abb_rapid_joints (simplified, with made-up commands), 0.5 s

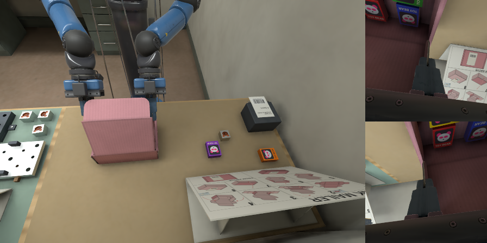R joints -26 -17 110 -22 -54 32, 458 -106 159, 70 0 -71, -1 100 -1, 2. L joints -30 -16 110 -25 -56 37, 456 90 158, 70 1 -72, 0 100 1, 2. Torso joints 830. Base. Camera 790 111 623, -55 14 -83, 12 99 8
T_ROB_R: MoveAbsJ [-26.3,-17.2,110.5,-22.3,-54.2,32.3], v10, fine, tool0;
T_ROB_R: g_MoveTo 1.8;
T_ROB_L: MoveAbsJ [-30.0,-16.1,109.6,-25.2,-56.2,36.7], v10, fine, tool0;
T_ROB_L: g_MoveTo 1.8;
Set_torso [830.3];
Set_base [0.0,0.0,0.0];

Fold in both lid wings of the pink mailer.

T_ROB_R: MoveAbsJ [-37.8,-21.7,94.4,-71.8,-37.6,88.5], v400, fine, tool0;
T_ROB_R: g_MoveTo 0.0;
T_ROB_L: MoveAbsJ [-42.4,-20.3,93.4,-71.6,-42.3,90.2], v400, fine, tool0;
T_ROB_L: g_MoveTo 0.0;
Set_base [-0.2,0.0,0.0];
